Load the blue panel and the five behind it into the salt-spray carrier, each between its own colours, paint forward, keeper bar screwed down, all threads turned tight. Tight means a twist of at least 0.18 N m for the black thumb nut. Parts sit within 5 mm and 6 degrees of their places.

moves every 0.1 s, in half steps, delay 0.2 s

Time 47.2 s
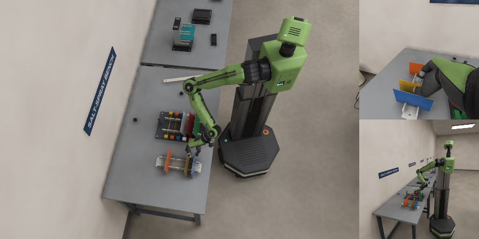C563 R489924407488587452402498521014t515532625i521561626m504561625r488562622e492850484

hold
hold
R502520500501500496500
R502538502505502493500
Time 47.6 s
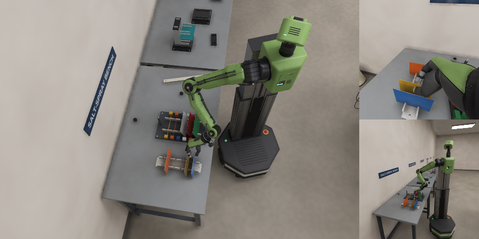C563 R489924408488587452402498521014t515532625i521561626m504561625r488562622e492850484

R503546504505502493500
R503540504505500493500
R502524502
hold
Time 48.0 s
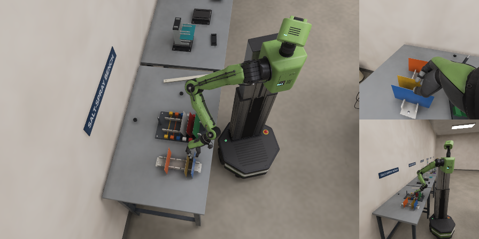C563 R489932408492589455402502522014t515532625i521561626m504561625r488562622e497857486

hold
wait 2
R500512498502500498500
R501524494
R503532494503502496500
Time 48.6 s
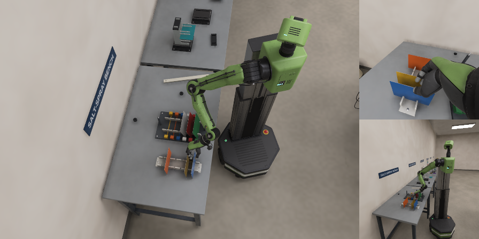C563 R489934408493589456402503521014t515532625i521561626m504561625r488562622e498858486

R503532496503502496500
R504530497501500496500
R502522498499500496500t500505500i500495500m500496500r500495500
R502514500t500506500i500494500m500495500r500494500
